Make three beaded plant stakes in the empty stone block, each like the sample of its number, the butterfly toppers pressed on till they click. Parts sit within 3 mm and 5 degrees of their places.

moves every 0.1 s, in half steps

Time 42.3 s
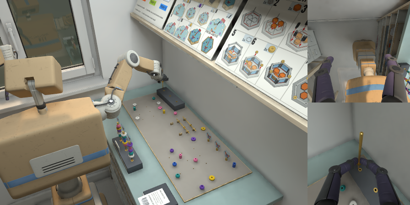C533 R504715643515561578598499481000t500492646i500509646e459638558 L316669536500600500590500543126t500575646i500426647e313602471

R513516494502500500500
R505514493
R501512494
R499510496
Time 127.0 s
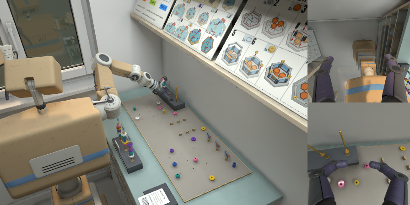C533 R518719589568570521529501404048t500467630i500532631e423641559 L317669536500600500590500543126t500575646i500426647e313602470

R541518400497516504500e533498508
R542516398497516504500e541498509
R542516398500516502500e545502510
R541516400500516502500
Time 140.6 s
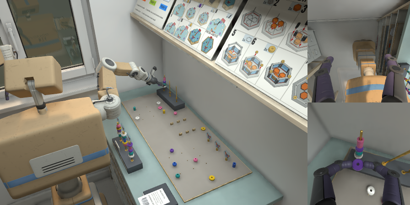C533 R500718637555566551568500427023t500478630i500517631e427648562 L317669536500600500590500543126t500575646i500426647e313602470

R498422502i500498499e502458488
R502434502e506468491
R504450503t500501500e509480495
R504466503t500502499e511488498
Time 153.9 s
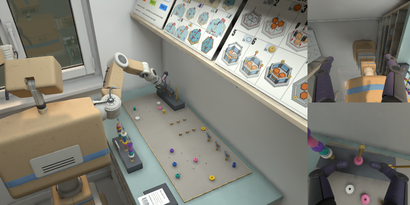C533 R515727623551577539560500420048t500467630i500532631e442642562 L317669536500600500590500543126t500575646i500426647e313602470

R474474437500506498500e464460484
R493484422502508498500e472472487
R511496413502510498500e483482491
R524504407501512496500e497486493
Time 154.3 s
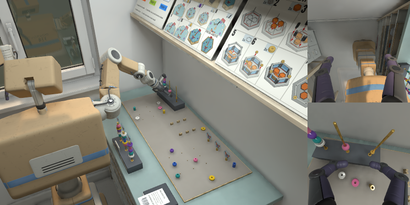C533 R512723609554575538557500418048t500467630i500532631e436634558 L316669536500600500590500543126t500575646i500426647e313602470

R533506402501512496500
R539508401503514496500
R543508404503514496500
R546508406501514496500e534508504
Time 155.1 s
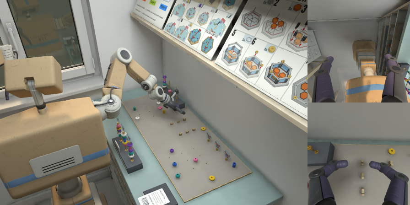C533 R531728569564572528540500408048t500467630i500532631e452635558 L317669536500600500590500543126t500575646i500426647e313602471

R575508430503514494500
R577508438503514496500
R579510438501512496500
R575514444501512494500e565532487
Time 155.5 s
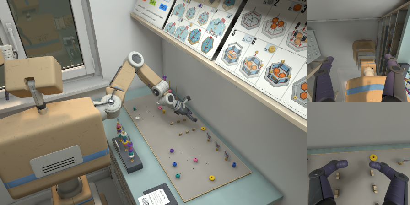C533 R550731553569569521530500405048t500467630i500532631e467641557 L317669536500600500590500543126t500575646i500426647e313602471

R567518451501512494500
R551524460501512496500
R533528471503510496500
R517524485503508496500
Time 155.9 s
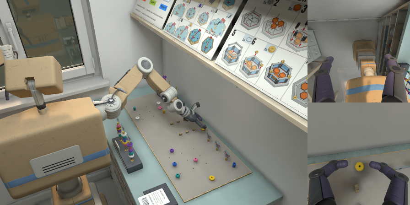C533 R562736545572567516522500403048t500467630i500532631e478648554 L317669536500600500590500543126t500575646i500426647e313602471

R505516493500506498500
R498506498
R496500497
hold
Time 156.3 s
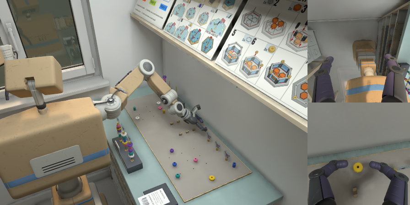C533 R563740544574566514519500402048t500467630i500532631e479650554 L317669536500600500590500543126t500575646i500426647e313602471

hold
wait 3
R500496500
hold
hold
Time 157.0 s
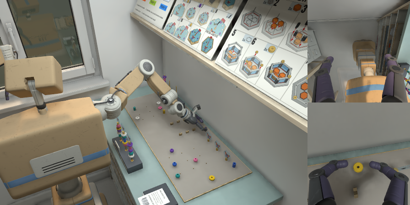C533 R563740544574566514519500402048t500467630i500532631e479650554 L317669536500600500590500543126t500575646i500426647e313602471

hold
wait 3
R498512498t500511500i500488500
R498528498
R500530498t500507500i500489500
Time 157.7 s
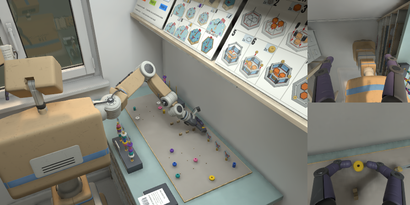C533 R563744544574566514519500402029t500477630i500523631e480652554 L317669536500600500590500543126t500575646i500426647e313602471

R500526498t500502500
R498514498t500501500
Rt500497500
R498502498t500505497i500487494
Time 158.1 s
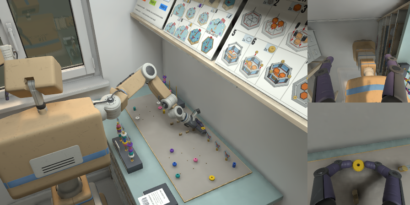C533 R563746544574566514519500402027t500477630i500520631e481655553 L316669536500600500590500543126t500575646i500426647e313602471

Rt500513492i500476485
Rt500517490i500472481
R497500495t500514493i500479488
Rt500510498i500488498
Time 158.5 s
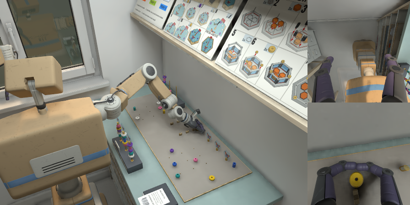C533 R563747544574566514519500402000t500487624i500501620e481655553 L317669536500600500590500543126t500575646i500426647e313602471

Rt500493507i500517511
hold
Rt500492505
Rt500494504i500508503
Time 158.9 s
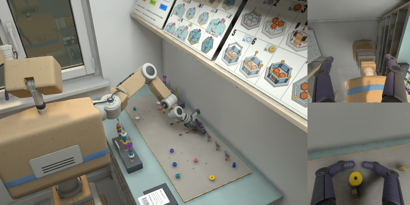C533 R563747544574566514519500402015t500483628i500515629e481655553 L316669536500600500590500543126t500575646i500426647e313602471

Rt500494504i500506502
R500498498i500506502
Rt500494504
Rt500495503
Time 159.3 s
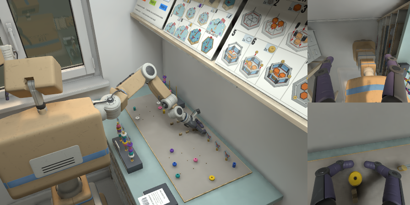C533 R563746544574566514519500402022t500481630i500520631e481655553 L317669536500600500590500543126t500575646i500426647e313602471

hold
hold
R494486501500494500500t500486503i500511501
R487474502500488500500t500478502i500518500
R480464501500480500500t500486500i500511500
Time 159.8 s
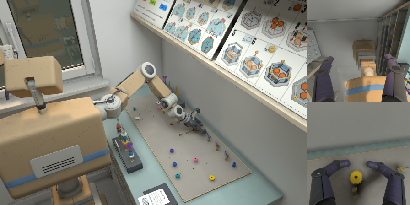C533 R562744544573566517523500403044t500468633i500529631e480653554 L317669536500600500590500543126t500575646i500426647e313602471

R474462500500474500500t500498498i500504499
R476470498502476498500t500505499
R482484499502482498500t500505499
R490498498500488500500i500499500
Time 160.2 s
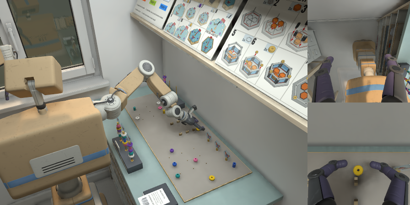C533 R557739545570565528537500407050t500466631i500533631e479652554 L316669536500600500590500543126t500575646i500426647e313602471

R496504497500492500500t500501499
hold
R500498498
hold
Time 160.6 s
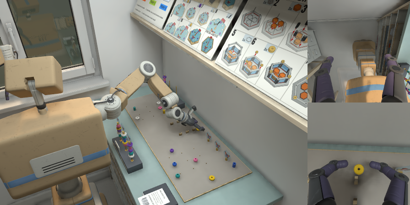C533 R557740545569565532542500409048t500468630i500532631e480653553 L317669536500600500590500543126t500575646i500426647e313602471

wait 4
R499496496
hold
hold
hold
R495510493t500511500i500488500
R493524491
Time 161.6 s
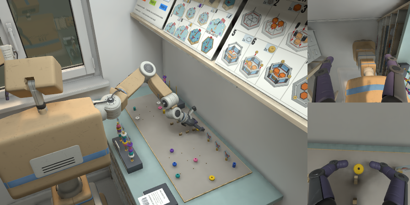C533 R556741545569566532542500409044t500470630i500530631e481653553 L317669536500600500590500543126t500575646i500426647e313602471

R495528493t500507500i500489500
R497526495t500502500
R496514497t500501500i500497500
hold
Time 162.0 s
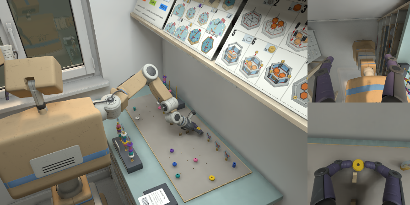C533 R556746544569565532542500409026t500478630i500520631e483656552 L317669536500600500590500543126t500575646i500426647e313602471

Rt500503500
R498502498t500501499i500496498
Rt500504497i500490495
Rt500508496i500485493
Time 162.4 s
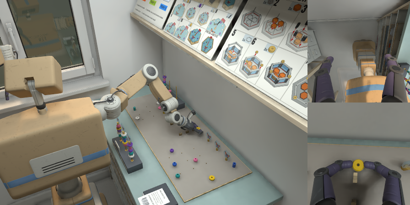C533 R556747544569565532542500409022t500479629i500518629e483656552 L317669536500600500590500543126t500575646i500426647e313602471

Ri500486494
Rt500509497i500486494
R497496495
R496480497t500508497i500488494e496486501
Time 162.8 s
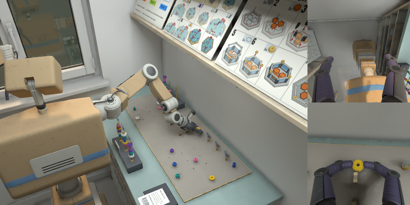C533 R556746544569566532542500409021t500479629i500517630e483656552 L317669536500600500590500543126t500575646i500426647e313602471

R493458503t500506498i500490496
R483438517500498500500t500503499i500495498
R472426534500496500500t500501500i500499500
R459428552500494500500t500500499
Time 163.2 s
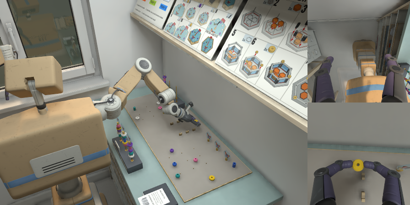C533 R551733550568566533544500410023t500479630i500518631e475649555 L317669536500600500590500543126t500575646i500426647e313602471

R448430566500492500500t500500499i500499500
R445442572502494500500t500501499i500497499
R443452575502494500500t500502500e407466512
R438456579500494500500t500503500i500496499e406472506
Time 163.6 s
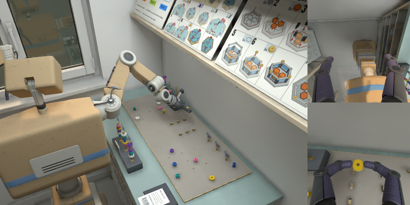C533 R539722567566566537548500412023t500478630i500518631e456639559 L317669536500600500590500543126t500575646i500426647e313602471

R438458581500494500500e404478502
R438462581500494500500e411486497
R438464581500494500500e420488492
R438464581500494498500e427492490
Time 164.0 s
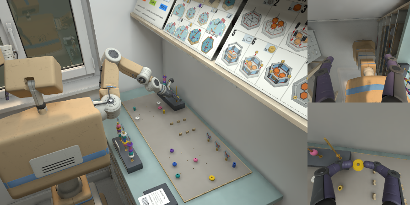C533 R525714586564566539552500415023t500479630i500518631e436635559 L317669536500600500590500543126t500575646i500426647e313602471

R437462583500492498500
R438464581500492500500
R440464581502494500500
R448464578502494500500
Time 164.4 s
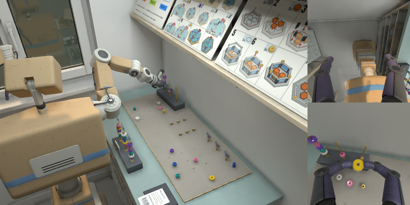C533 R512707604563565543556500417023t500479630i500518631e423634556 L317669536500600500590500543126t500575646i500426647e313602470

R458468578500494500500e487500496
R478474569500492500500t500502499
R498480557i500497498
R510488536502496500500
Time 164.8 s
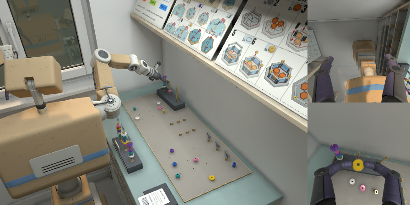C533 R509702619561565545559500419023t500479630i500518631e423634556 L317669536500600500590500543126t500575646i500426647e313602470

R513494516
R510496504500498500500
Ri500496499
hold
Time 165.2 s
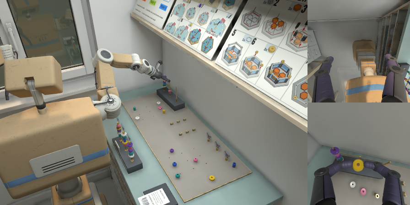C533 R510702621560566545560500420023t500479630i500518631e426635557 L317669536500600500590500543126t500575646i500426647e313602470

hold
hold
R513496504
R529496511
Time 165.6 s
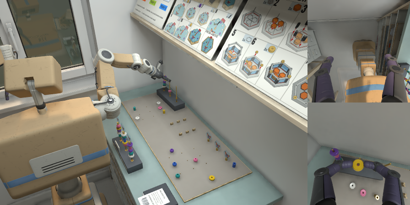C533 R512702622560566545560500420023t500479630i500518631e427635558 L316669536500600500590500543126t500575646i500426647e313602470

R530500513
R525502510
R513506504
R502510498
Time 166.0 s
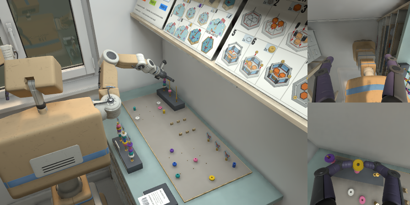C533 R517704624560566545560500420023t500479630i500518631e433637560 L317669536500600500590500543126t500575646i500426647e313602470

R498518498
R498528498
R500544498e508530512
R500556500i500497499e510538514
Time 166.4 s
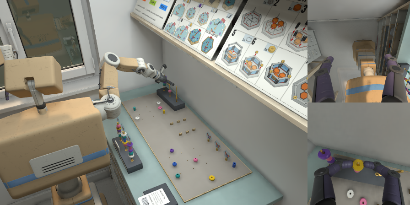C533 R517713624560566545560500420023t500479630i500518631e433642561 L317669536500600500590500543126t500575646i500426647e313602470

R500554500
R498546500t500501500
R498532498
R499518496
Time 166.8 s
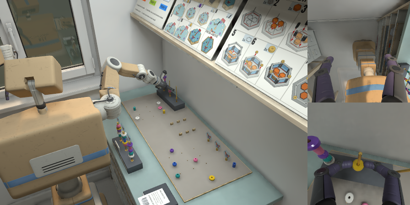C533 R517723625560566545560500420023t500478630i500518631e434649563 L317669536500600500590500543126t500575646i500426647e313602470

R501506496
hold
Ri500498499
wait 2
R498498498t500501500i500499500
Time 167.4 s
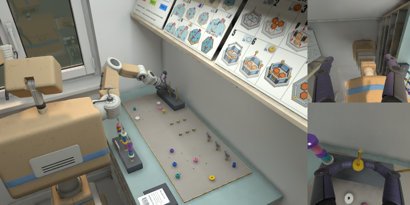C533 R517723625560566545560500420023t500478630i500518631e434650564 L317669536500600500590500543126t500575646i500426647e313602470

Rt500499500i500501500
Rt500496500i500503500
Rt500494500i500505500
Rt500493500i500509500
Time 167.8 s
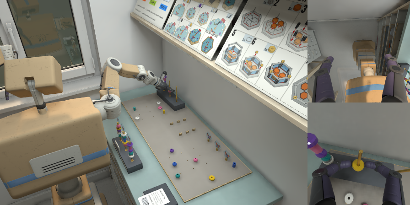C533 R517724625560566545560500420032t500474630i500522631e434650564 L317669536500600500590500543126t500575646i500426647e313602470

Rt500497500i500507500
Ri500504499
R497494495
R484484485
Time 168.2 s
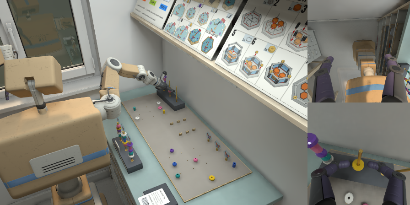C533 R517723624560566545560500420039t500472630i500527631e434650564 L317669536500600500590500543126t500575646i500426647e313602470

R472474473
R474470451500504500500
R483474432500510502500e468466484
R508484418500516502500e486470487
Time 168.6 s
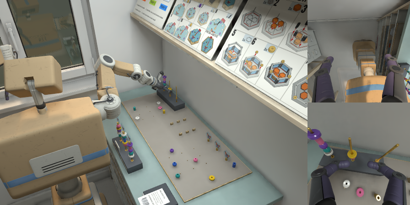C533 R512718613562566543556501417039t500472630i500527630e427643561 L316669536500600500590500543126t500575646i500426647e313602470

R530494408498520502500
R544500406498524502500
R551502405498524502500
R551504405498524502500e532494503
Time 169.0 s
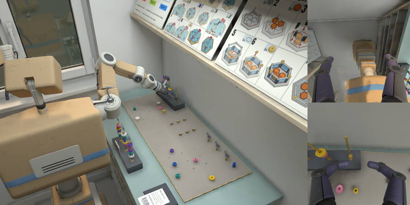C533 R522719592567567531542500409039t500472630i500527630e428641560 L317669536500600500590500543126t500575646i500426647e313602470

R553504402497526504500
R553502404500524502500
R551504403500524502500
R553504402500524502500e552498503
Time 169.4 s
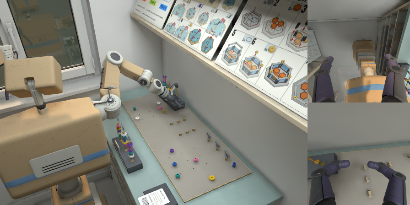C533 R533720574570569520527500404039t500472630i500527630e438639561 L317669536500600500590500543126t500575646i500426647e313602470

R553504404500524502500
R551504405500524502500
R551502403497524504500
R551502401499524504500e566502491
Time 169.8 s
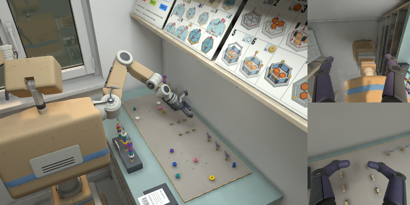C533 R544722552571570506509500400039t500472630i500527630e451639560 L317669536500600500590500543126t500575646i500426647e313602471

R551504403500524502500e569504487
R553504404500524502500e569508485
R553502405500524502500e568512483
R551504403500526502500e568516479
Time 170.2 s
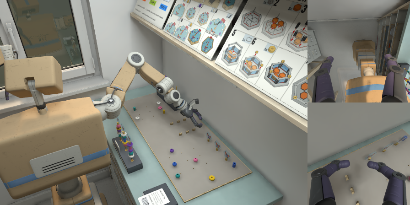C533 R557724529569572492488500401039t500472630i500527630e467641557 L317669536500600500590500543126t500575646i500426647e313602471

R551504403500524502500e569514473
R551504401502524502500
R551504405502524502500
R551504403500524502500
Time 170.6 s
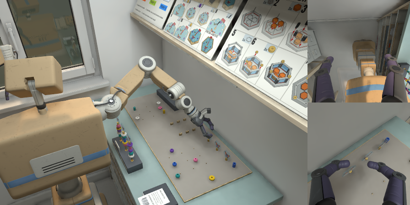C533 R567726510565573481472500404039t500472630i500527630e482644550 L317669536500600500590500543126t500575646i500426647e313602471

R551504403500524502500
R551506403502524500500
R551508405502522500500
R551510403502524502500
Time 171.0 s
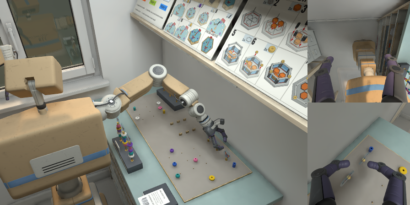C533 R580728486559575469453500412039t500472630i500527630e496651539 L317669536500600500590500543126t500575646i500426647e313602471

R550514409502524502500
R544522420502524500500
R534526433502526500500
R519528459500524500500
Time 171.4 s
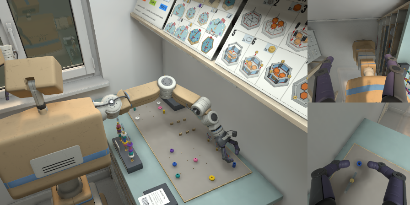C533 R589734470550576459437500422039t500472630i500527630e507661526 L317669536500600500590500543126t500575646i500426647e313602471

R507530483500520500500
R501522496502514500500
R498512498502508500500
R498506498500504500500
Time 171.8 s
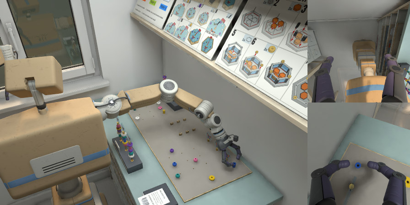C533 R589739469546577455430500429039t500472630i500527630e509664522 L317669536500600500590500543126t500575646i500426647e313603471

hold
hold
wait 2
R500508500t500514499i500488500
R500518500
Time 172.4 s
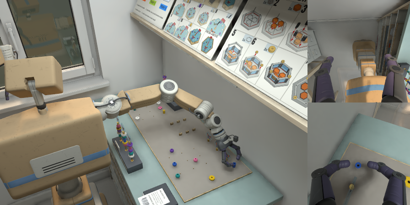C533 R589740469546577455430500429034t500475630i500525631e509665522 L317669536500600500590500543126t500575646i500426647e313602471

R500524500i500488500
R500522500t500497500i500499499
R498516498t500499499i500495497
R498508498t500505497i500490494
